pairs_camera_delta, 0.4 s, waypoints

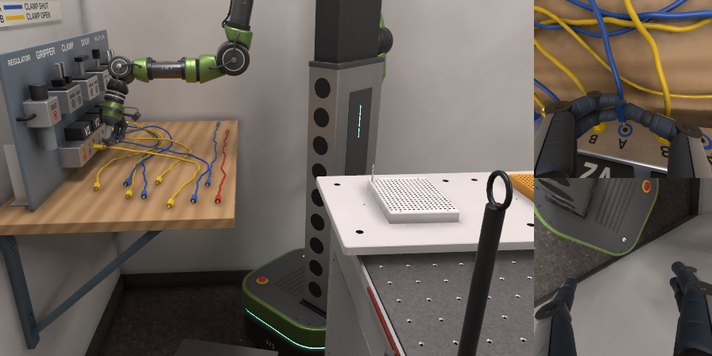R 330 30 1867, -37 80 48, -89 -45 6, 126, tips 0 -75 146, 12 74 147, -12 74 147. L -495 -113 1466, -16 81 57, -17 55 -82, 3, tips 0 9 127, 12 -11 130, -12 -12 132. Base. Camera 1346, -1 -93 -37

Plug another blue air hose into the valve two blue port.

R: position x=+0 y=+0 z=+0 thumb thumb_x=+0 thumb_y=+0 thumb_z=+0 index index_x=+0 index_y=+0 index_z=+0 middle middle_x=+0 middle_y=+0 middle_z=+0 | L: position x=-18 y=+1 z=-1 grip=-3 thumb thumb_x=+0 thumb_y=-12 thumb_z=-8 index index_x=+0 index_y=+11 index_z=-7 middle middle_x=+0 middle_y=+15 middle_z=-9 | base forward=+0 left=+0 turn_left=+0.0
